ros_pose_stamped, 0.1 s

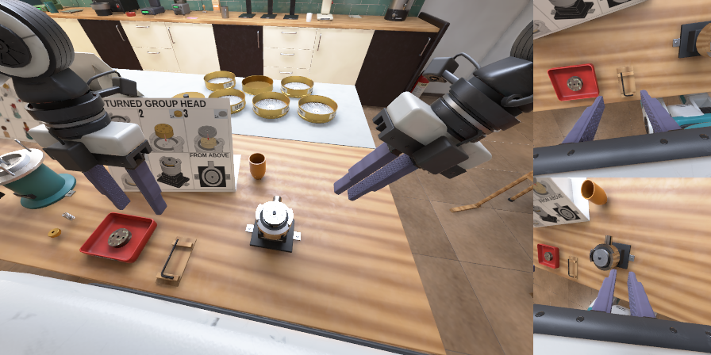R 368 -103 241, 0 41 -91, 0 -91 -41, 22. L 286 292 209, -13 -1 -99, 3 -100 0, 70. Base. Head 10 50. Camera 146 13 514, 63 11 -77, 17 -98 0
right_pose: {position: {x: 0.3679, y: -0.1032, z: 0.2409}, orientation: {x: -0.978, y: 0.003, z: -0.001, w: 0.211}}
right_gripper: {position: 0.0222}
left_pose: {position: {x: 0.2857, y: 0.2923, z: 0.2090}, orientation: {x: 0.998, y: 0.017, z: -0.067, w: 0.002}}
left_gripper: {position: 0.0704}
base: {forward: 0.0000, left: 0.0000, turn_left: 0.000}
head: {pan: 0.174, tilt: 0.874}

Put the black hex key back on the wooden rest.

finished: true
